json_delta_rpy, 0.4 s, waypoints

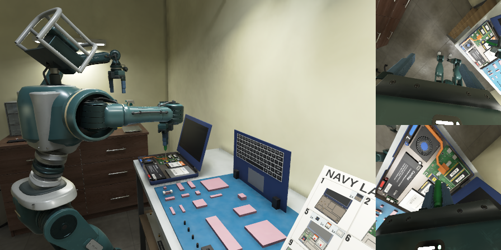R 537 -81 119, 1 0 -100, 90 44 1, 17. L 472 250 406, 0 0 -100, 0 -100 0, 110. Base. Camera -335 -930 490, 77 60 -21, 62 -79 -1

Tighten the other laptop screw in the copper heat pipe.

{"right": {"position": {"x": 1.1, "y": 0.8, "z": 0.8}, "rotation": {"roll": -0.4, "pitch": -0.1, "yaw": 56.8}, "grip": 0.00}, "base": {"forward": -0.1, "left": -0.1, "turn_left": 0.0}}
